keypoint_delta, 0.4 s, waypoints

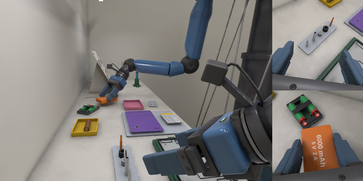R -149 234 805, -53 69 -49, -68 0 73, 59. L 63 167 250, -60 57 56, 68 0 73, 88. Base. Camera 277, 1 24 97, 100 -3 0

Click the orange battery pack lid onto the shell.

R450475479543500492534499444 L500500500 B500500500
